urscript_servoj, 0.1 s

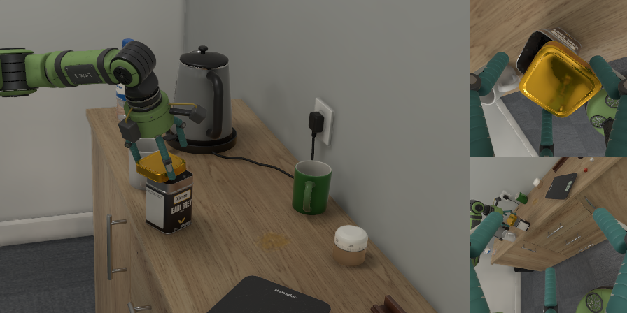R joints 38 20 -5 136 -109 88 16, 439 -40 337, 45 84 -30, 82 -52 -25, 102. L joints -20 76 36 94 -124 101 45, 346 641 150, 3 35 -93, 82 -54 -18, 94. Torso joints 676. Camera 1235 -386 805, -52 74 -43, 80 60 6
servoj([0.6615, 0.3411, -0.0946, 2.3669, -1.9011, 1.5321, 0.2773]) # right
rq_move(0) # right
servoj([-0.3488, 1.3276, 0.6291, 1.6374, -2.1557, 1.7700, 0.7886]) # left
rq_move(19) # left
set_torso([0.676])

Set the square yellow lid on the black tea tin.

servoj([-0.3175, 1.3733, 0.5974, 1.4566, -2.0669, 1.7172, 0.6728]) # left
rq_move(106) # left
